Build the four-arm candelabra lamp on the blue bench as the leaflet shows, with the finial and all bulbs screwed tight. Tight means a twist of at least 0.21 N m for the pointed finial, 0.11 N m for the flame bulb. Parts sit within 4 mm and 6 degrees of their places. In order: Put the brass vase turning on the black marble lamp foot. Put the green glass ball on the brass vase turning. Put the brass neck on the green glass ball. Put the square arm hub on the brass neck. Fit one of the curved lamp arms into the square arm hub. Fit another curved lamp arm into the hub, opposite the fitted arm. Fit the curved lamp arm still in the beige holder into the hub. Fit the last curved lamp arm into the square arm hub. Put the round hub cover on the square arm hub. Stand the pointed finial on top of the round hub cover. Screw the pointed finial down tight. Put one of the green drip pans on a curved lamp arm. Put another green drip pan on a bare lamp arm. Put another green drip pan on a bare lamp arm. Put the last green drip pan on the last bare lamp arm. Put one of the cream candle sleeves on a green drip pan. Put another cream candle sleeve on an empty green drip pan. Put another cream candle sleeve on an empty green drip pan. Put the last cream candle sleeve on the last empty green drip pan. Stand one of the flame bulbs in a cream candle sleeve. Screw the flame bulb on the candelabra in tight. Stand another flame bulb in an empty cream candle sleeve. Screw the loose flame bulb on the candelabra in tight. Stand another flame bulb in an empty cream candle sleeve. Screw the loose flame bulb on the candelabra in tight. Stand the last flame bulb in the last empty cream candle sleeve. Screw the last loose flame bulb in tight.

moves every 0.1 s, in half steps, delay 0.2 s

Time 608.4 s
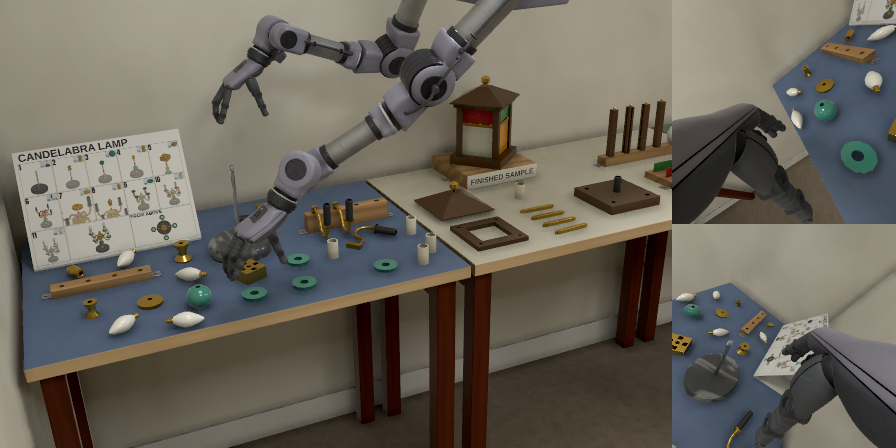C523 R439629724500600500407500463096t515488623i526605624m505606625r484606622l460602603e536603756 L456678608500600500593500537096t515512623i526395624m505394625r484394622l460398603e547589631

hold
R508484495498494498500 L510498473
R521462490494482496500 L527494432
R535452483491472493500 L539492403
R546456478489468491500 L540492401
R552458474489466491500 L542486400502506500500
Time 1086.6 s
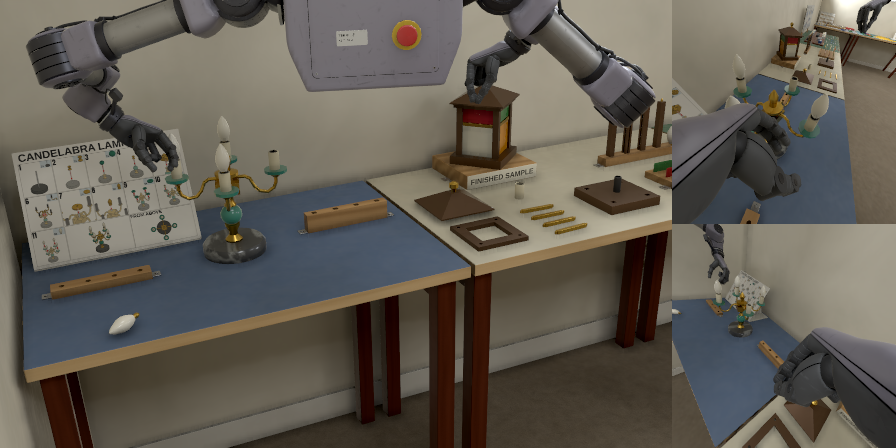C523 R580615686475594478423495564000t515541624i521552625m505549625r488541560l473539555e637599610 L401640657548573450449477417042t515481624i523425626m505425625r489460566l473462559e380564592

L495530462471474494500
L497530464473474494500
L497530464473474494500
L497528466473474494500
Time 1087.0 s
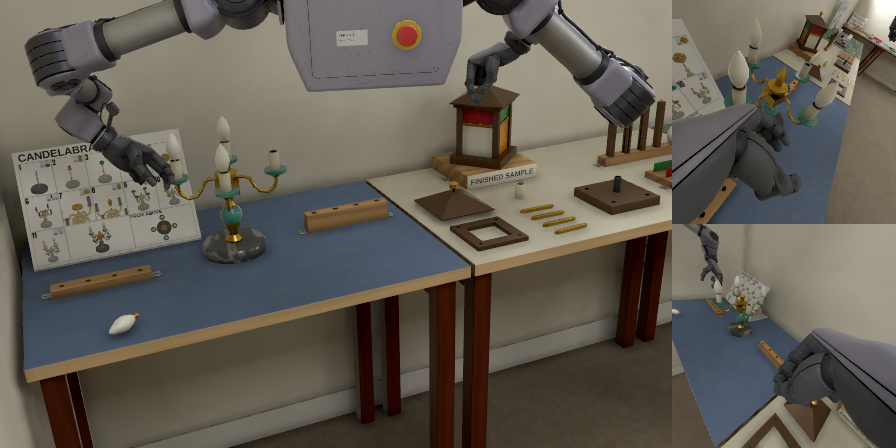C523 R580615686475594478423495564000t515541624i521552625m505549625r488541560l473539555e637599610 L400646649561559448465462415042t515481624i523425626m505425625r489460566l473462559e380565589

L498528468471474494500
L498528468471474494500
L498526468471472494500
L498524470473474494500
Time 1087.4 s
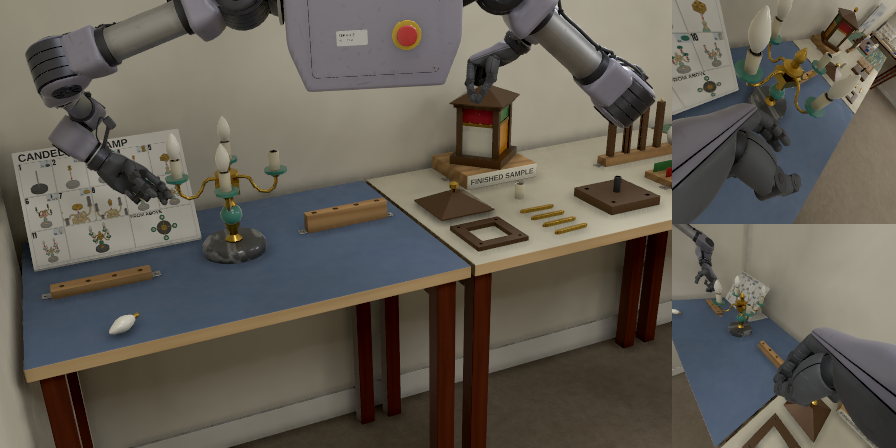C523 R580615686475594478423495564000t515541624i521552625m505549625r488541560l473539555e637599610 L400652642574546450479446419042t515481624i523425626m505425625r489460566l473462559e381568586

L496524472471474494500
L498524474471474494500
L498524474471474494500
L496524474471474494500
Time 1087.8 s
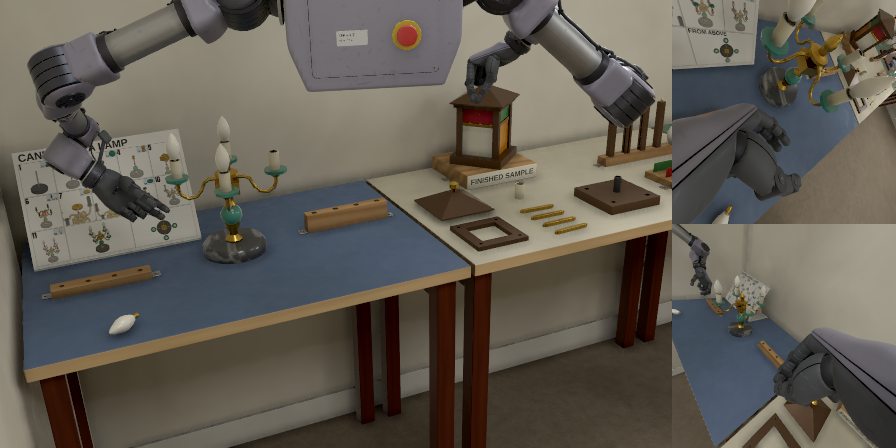C523 R580615686475594478423495564000t515541624i521552625m505549625r488541560l473539555e637599610 L400656636585532458491431428042t515481624i523425626m505425625r489460566l473462559e383571583

L496522476472474496500
L496522476472474496500
L496522476472474496500
L496522478472474496500
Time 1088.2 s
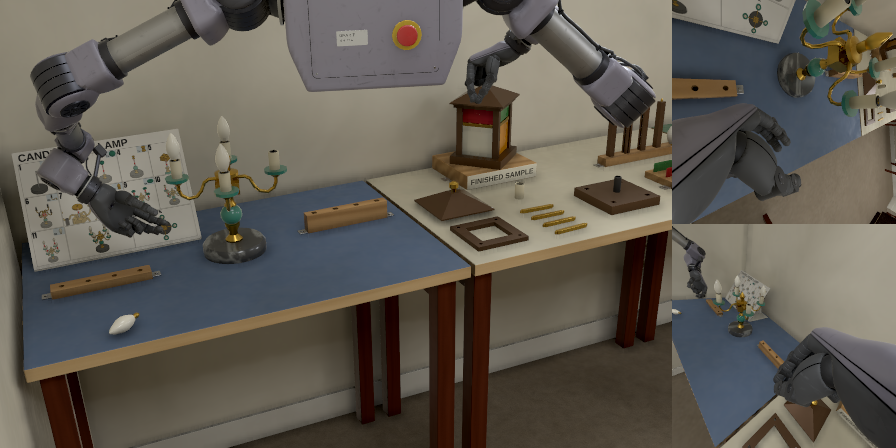C523 R580615686475594478423495564000t515541624i521552625m505549625r488541560l473539555e637599610 L400661632593521470500418443042t515481624i523425626m505425625r489460566l473462559e384574581

L494520478472474496500
L494520478473474494500
L494520478471472494500
L494518480472474496500
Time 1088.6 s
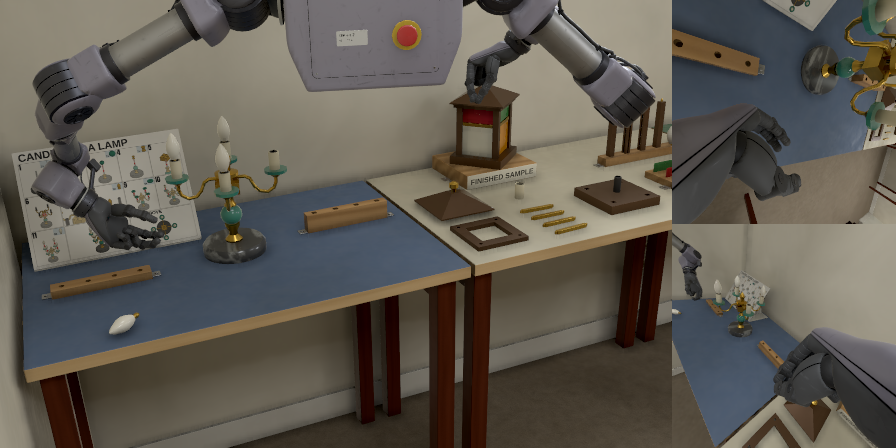C523 R580615686475594478423495564000t515541624i521552625m505549625r488541560l473539555e637599610 L399665627598513485506408462042t515481624i523425626m505425625r489460566l473462559e386577578

L495518482472474496500
L495518482472474496500
L492518481472474496500
L492518481472474496500
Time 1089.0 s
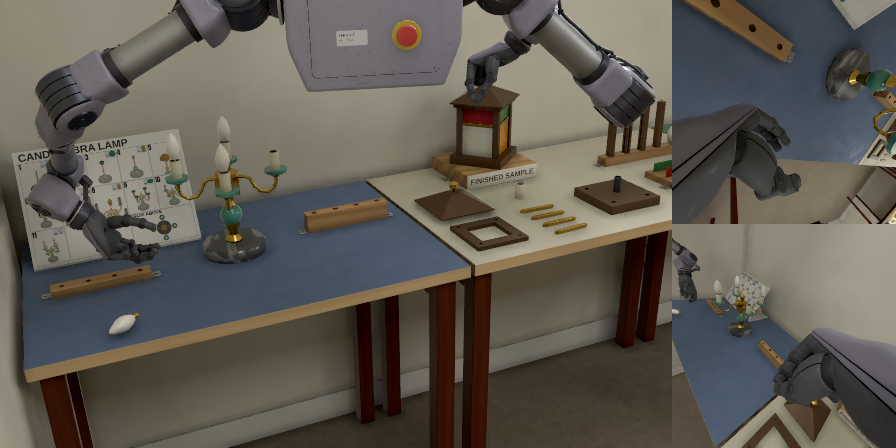C523 R580615686475594478423495564000t515541624i521552625m505549625r488541560l473539555e637599610 L398669624600508502508402484042t515481624i523425626m505425625r489460566l473462559e387579576

L494518480472474496500
L492518481472474496500
L490516481472474496500
L493516483472474496500
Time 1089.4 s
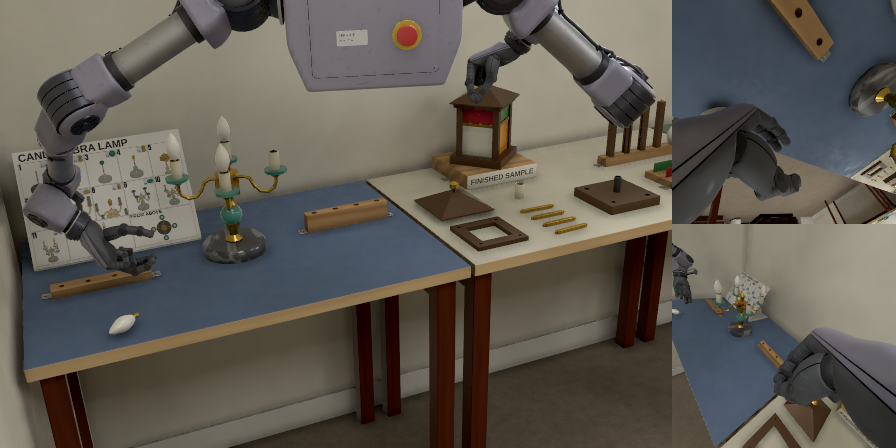C523 R580615686475594478423495564000t515541624i521552625m505549625r488541560l473539555e637599610 L396672621598507520506400506042t515481624i523425626m505425625r489460566l473462559e389581574

L493516483472474498500
L493516483472474498500
L491516483472472496500
L492516481472472496500
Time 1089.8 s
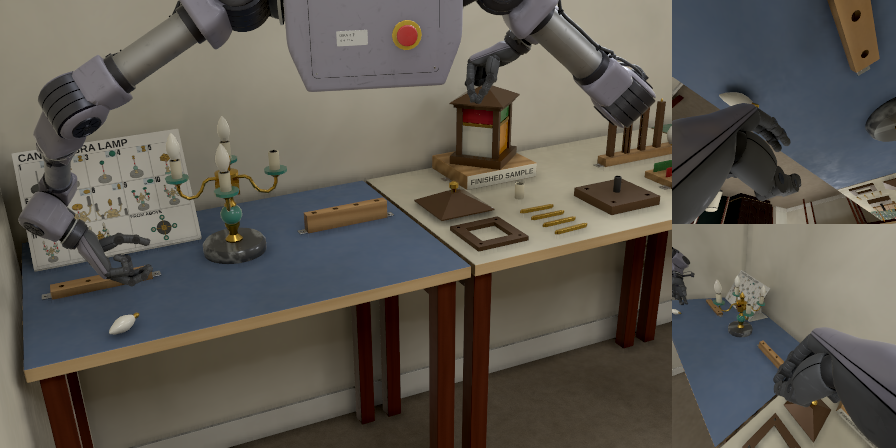C523 R580615686475594478423495564000t515541624i521552625m505549625r488541560l473539555e637599610 L394676618592511537501404527042t515481624i523425626m505425625r489460566l473462559e389581573

L492514481472474498500
L490512481472474498500
L488512481472474496500
L490514481472474496500
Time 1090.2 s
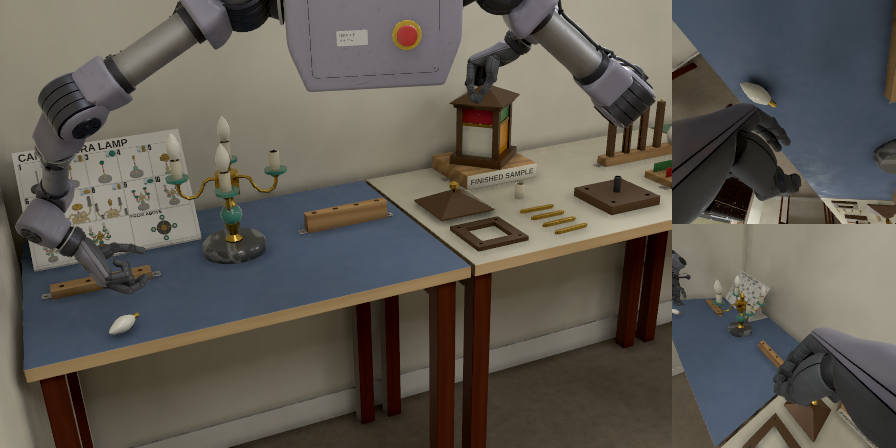C523 R580615686475594478423495564000t515541624i521552625m505549625r488541560l473539555e637599610 L392679614584518552491412546042t515481624i523425626m505425625r489460566l473462559e390581571

L493514483472472498500
L493512483472472498500
L490510481474474498500
L490510481474474498500
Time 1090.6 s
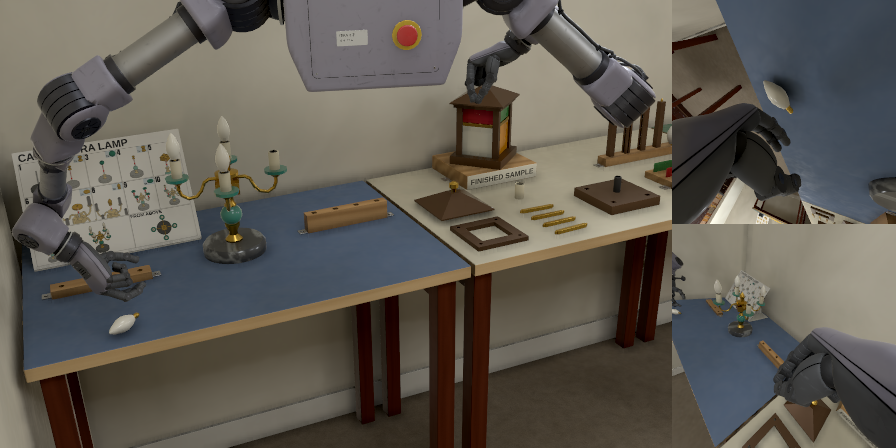C523 R580615686475594478423495564000t515541624i521552625m505549625r488541560l473539555e637599610 L390682611573528563478423560042t515481624i523425626m505425625r489460566l473462559e390580569

L490510481472472498500
L492510481472472498500
L492508479474472498500
L492508481474472498500
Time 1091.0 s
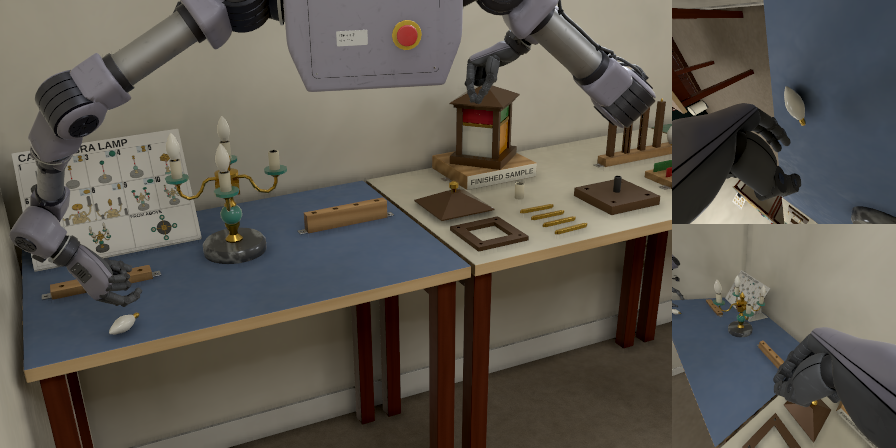C523 R580615686475594478423495564000t515541624i521552625m505549625r488541560l473539555e637599610 L388685607560540569464436568042t515481624i523425626m505425625r489460566l473462559e390579568

L490508479472472498500
L492506481472472498500
L492506479472472498500
L492506479474472498500
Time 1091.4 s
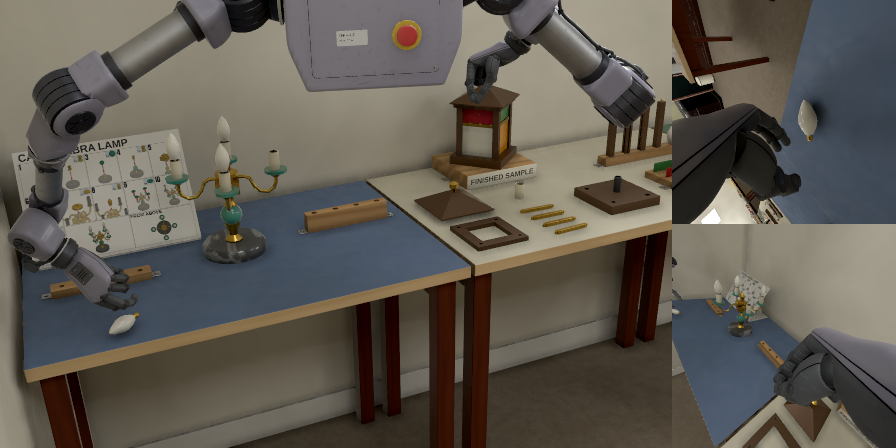C523 R580615686475594478423495564000t515541624i521552625m505549625r488541560l473539555e637599610 L385687603546554571449451570042t515481624i523425626m505425625r489460566l473462559e389577566

L494504480474472500500
L495502482476474500500
L495502488484484499500
hold
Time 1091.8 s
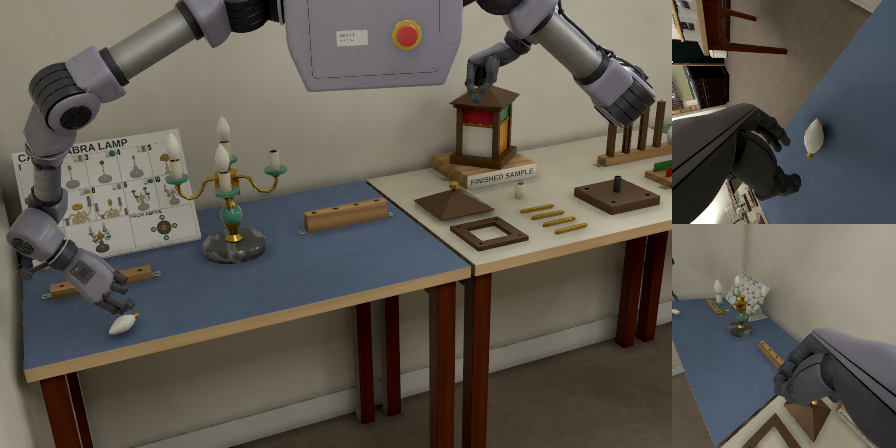C523 R580615686475594478423495564000t515541624i521552625m505549625r488541560l473539555e637599610 L383688598532566567434464566042t515481624i523425626m505425625r489460566l473462559e389575565

hold
hold
L499500492490488501500
L497500484480476500500
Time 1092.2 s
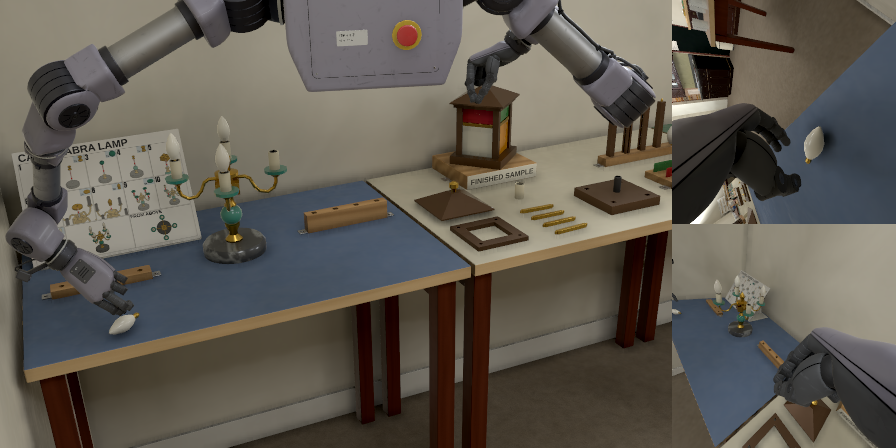C523 R580615686475594478423495564000t515541624i521552625m505549625r488541560l473539555e637599610 L383689597531568566433467566042t515481624i523425626m505425625r489460566l473462559e389575565

L494500478474470500500
L494502480476472500500
L497502488484482499500
hold
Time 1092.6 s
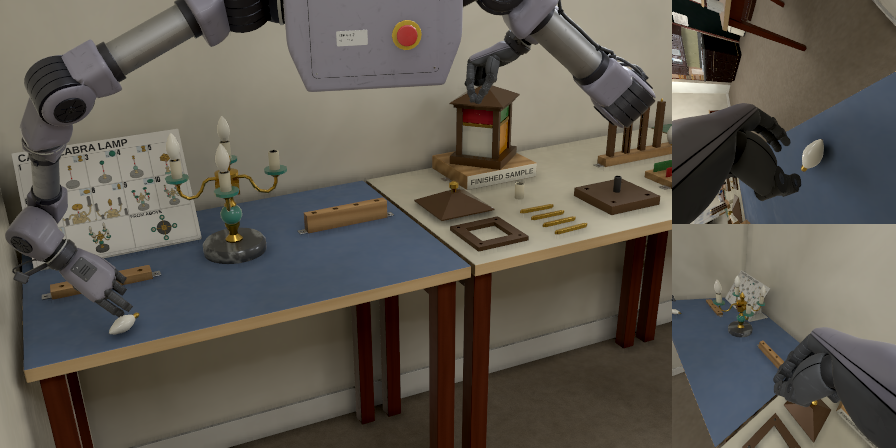C523 R580615686475594478423495564000t515541624i521552625m505549625r488541560l473539555e637599610 L382689594519579559421476556042t515481624i523425626m505425625r489460566l473462559e388572565

hold
hold
L503530510
L507558517
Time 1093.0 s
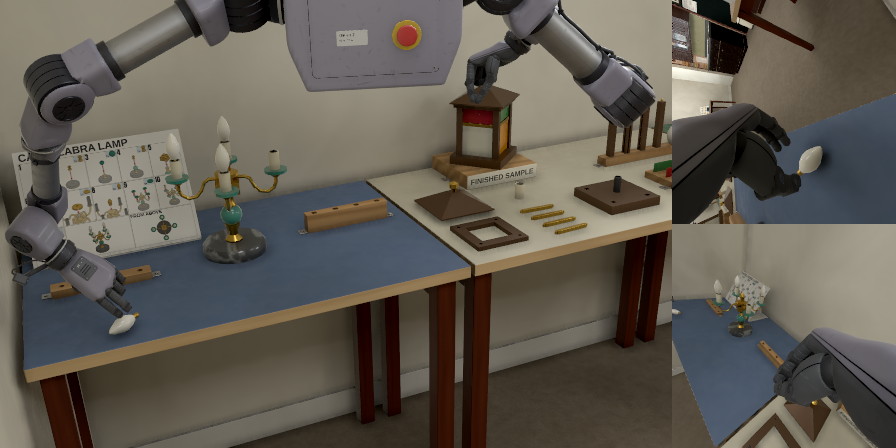C523 R580615686475594478423495564000t515541624i521552625m505549625r488541560l473539555e637599610 L381690593517580557419478555042t515481624i523425626m505425625r489460566l473462559e388572565

L512564521
L507546515
L501530510
L502522506
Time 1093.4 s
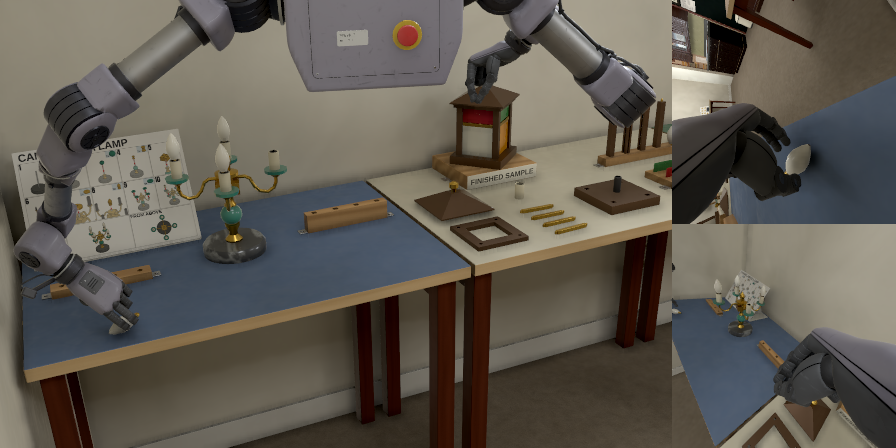C523 R580615686475594478423495564000t515541624i521552625m505549625r488541560l473539555e637599610 L383700596518580558419478555042t515481624i523425626m505425625r489460566l473462559e395587566

hold
L500504502
hold
Li500499500
Lt500499500i500501500m500501500
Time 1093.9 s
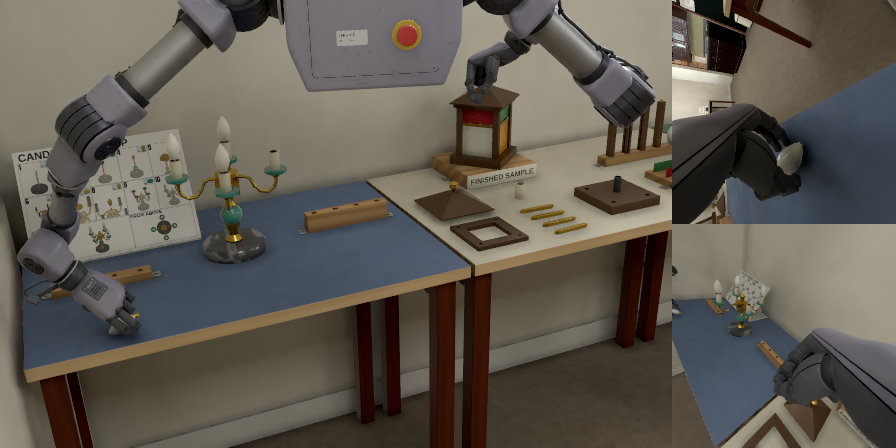C523 R580615686475594478423495564000t515541624i521552625m505549625r488541560l473539555e637599610 L383703597518580557419479555042t515481624i523425625m505425625r489460566l473462559e397590567

Lt500495500i500505500m500505500
Lt500492500i499508500m500508500
Lt500489500i499511500m500510500
Lt500493500i499507500
Lt501496499i500501499m500500499
Lt502487496i500504498m500503498r500500497l500500498
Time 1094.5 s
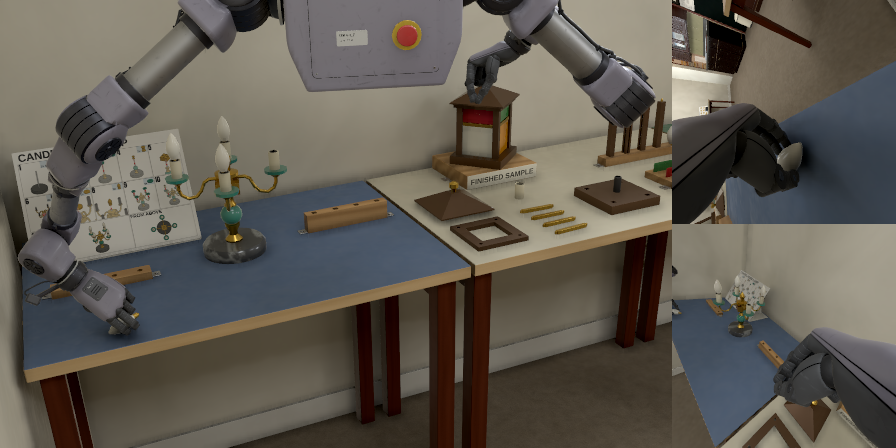C523 R580615686475594478423495564000t515541624i521552625m505549625r488541560l473539555e637599610 L383703597518580557419478555027t515475625i522433626m505433625r489460566l473462559e397590567

Lt502480493i499508497m500506496
Lt501485496i499508498m500506498r500500497l500500497
Lt501488497i499509498m500507498r500500497
Ll500500498
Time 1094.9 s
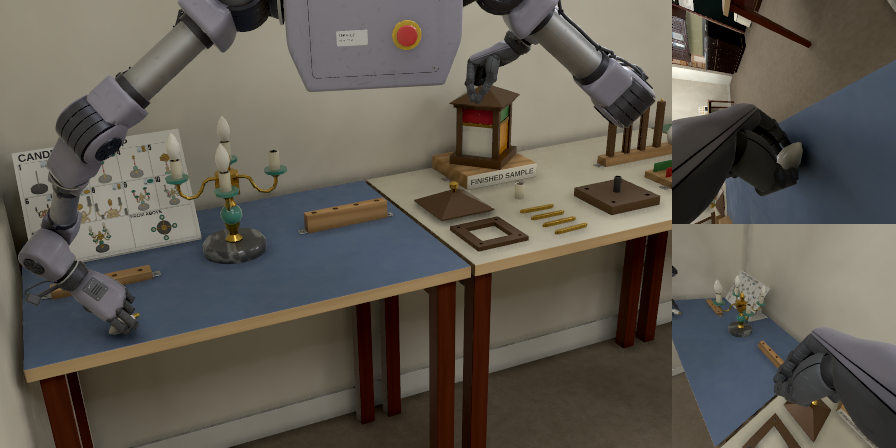C523 R580615686475594478423495564000t515541624i521552625m505549625r488541560l473539555e637599610 L383703597517580557419478555025t515473624i522432625m505432624r489460563l473462558e397590567

Lr500500497l500500498
Lr500499497l500500498
L496494500500502500500
L482470505502506504500t502487497r500499497l500499498
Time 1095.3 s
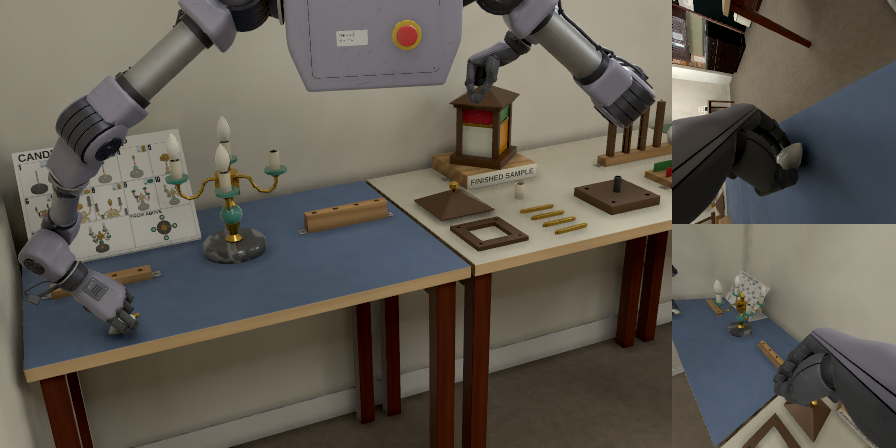C523 R580615686475594478423495564000t515541624i521552625m505549625r488541560l473539555e637599610 L383703597517580557419478555026t515474624i522433625m505433625r488459559l473462555e397590567

L465448515505512510500
L448448530509522513500t502485496r500499498l500499498
L444462548511530517500t501484496
L449470564514532519500r500499499l500499499
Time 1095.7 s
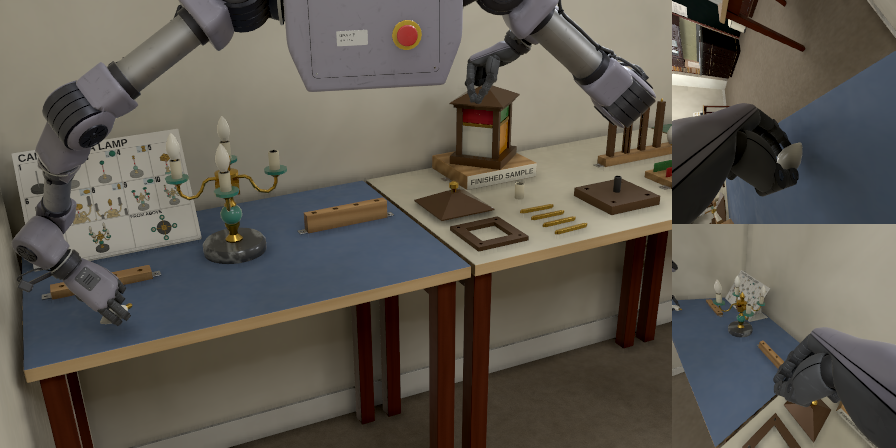C523 R580615686475594478423495564000t515541624i521552625m505549625r488541560l473539555e637599610 L377695600518579558426472561026t515474624i522433625m505433625r488458556l473461552e391581567

L458472573514532519500l500499499
L468472581512530519500
L481472586512530521500
L493474587514530521500
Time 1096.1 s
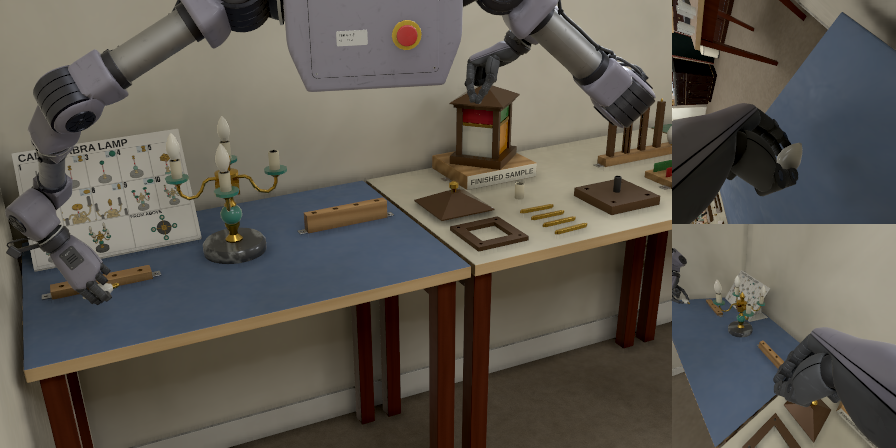C523 R580615686475594478423495564000t515541624i521552625m505549625r488541560l473539555e637599610 L368689615521577561446457573026t515473624i522433625m505433625r488457555l472460551e387577573

L501476586514532521500
L509476586512532519500
L515476585512530519500
L521478585514530521500
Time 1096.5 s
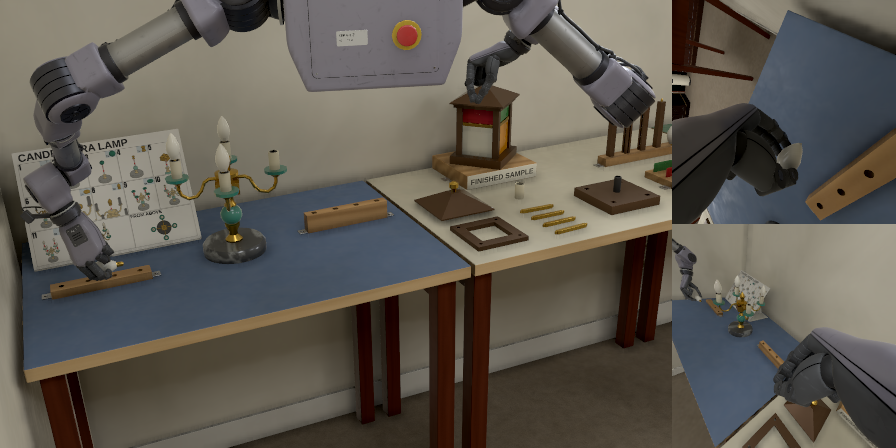C523 R580615686475594478423495564000t515541624i521552625m505549625r488541560l473539555e637599610 L367684633524575562472444578026t515473624i522433625m505433625r488457555l472460551e385575577

L528480582514530521500
L536482579514530519500t502482495i499510498m500508498l500499500
L542480579514532519500t503481494m500508497
L550482570514530519500t503480494i499511497m500509497
